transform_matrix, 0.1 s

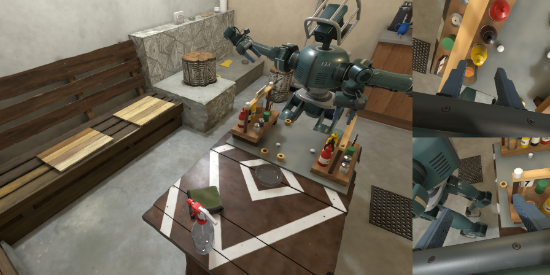R 325 -257 340, -25 79 -57, 95 30 0, 92. L 450 305 232, 2 3 -100, 37 -93 -2, 44. Base. Camera 1406 485 784, -52 -58 -63, -73 68 -3
right matrix: -0.169 0.953 -0.252 0.325 0.539 0.303 0.786 -0.257 0.825 -0.003 -0.565 0.340; gripper: 0.092
left matrix: 0.927 0.375 0.018 0.450 0.374 -0.927 0.029 0.305 0.027 -0.020 -0.999 0.232; gripper: 0.044
base: 0.000 0.000 0.000

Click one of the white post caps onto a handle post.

left matrix: 0.856 0.516 0.035 0.452 0.514 -0.856 0.047 0.300 0.054 -0.023 -0.998 0.232
